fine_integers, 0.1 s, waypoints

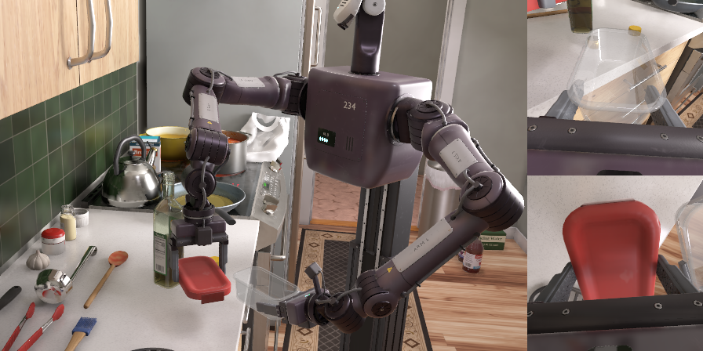R 555 -5 115, 3 8 -100, -95 32 0, 97. L 409 94 40, 2 -95 -30, -100 -2 0, 78. Camera 1264 963 718, -65 -70 -30, -75 66 5
55468,-471,11508,-17889,24932,798,9685,40870,9351,3976,14482,-14163,10596,7837

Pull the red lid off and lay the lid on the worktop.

56441,50,6919,-15963,26123,603,8720,40904,9335,3989,14554,-14119,10721,6860
